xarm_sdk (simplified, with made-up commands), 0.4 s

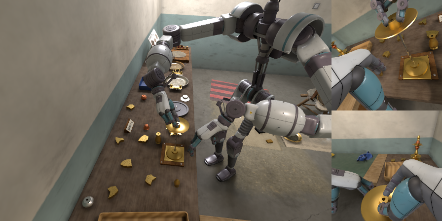R 709 189 245, -41 41 -82, 61 79 9, 9, tips 25 35 153, 26 74 155, 9 56 78. L 605 300 143, 0 0 -100, -100 0 0, 119, tips 22 14 152, 30 -130 154, 6 -130 154. Base. Camera 1062 763 839, -36 -70 -61, -90 43 4
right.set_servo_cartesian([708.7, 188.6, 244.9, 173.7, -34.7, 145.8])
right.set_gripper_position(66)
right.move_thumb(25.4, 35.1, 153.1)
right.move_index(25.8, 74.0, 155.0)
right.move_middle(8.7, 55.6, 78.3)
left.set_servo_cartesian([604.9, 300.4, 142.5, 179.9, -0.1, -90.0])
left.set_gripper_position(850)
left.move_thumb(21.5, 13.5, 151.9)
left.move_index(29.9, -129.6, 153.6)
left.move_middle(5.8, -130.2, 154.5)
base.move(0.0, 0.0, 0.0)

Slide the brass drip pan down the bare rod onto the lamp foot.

right.set_servo_cartesian([708.7, 188.6, 225.5, 173.7, -34.7, 145.8])
right.set_gripper_position(0)
right.move_thumb(29.8, 63.4, 143.8)
right.move_index(28.8, 47.0, 143.7)
right.move_middle(8.7, 55.6, 79.1)
left.set_servo_cartesian([604.8, 300.4, 142.9, 179.9, -0.1, -90.0])
base.move(-0.1, -0.1, 0.0)
